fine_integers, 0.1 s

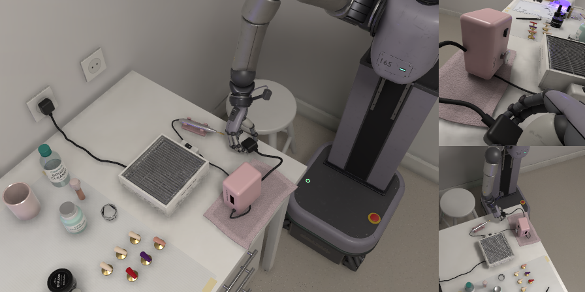R 408 -245 39, -6 57 -82, 95 -23 -23, 31, tips 12 16 104, 20 60 105, 5 60 106, -8 36 47. Camera 1057 131 1029, -48 -36 -80, -59 81 -1
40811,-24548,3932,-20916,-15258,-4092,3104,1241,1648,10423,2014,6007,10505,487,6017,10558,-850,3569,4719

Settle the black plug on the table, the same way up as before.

40960,-24779,4302,-22436,-14721,-2196,1662,1403,3759,9829,1890,4888,10230,501,4875,10136,-847,3526,4751
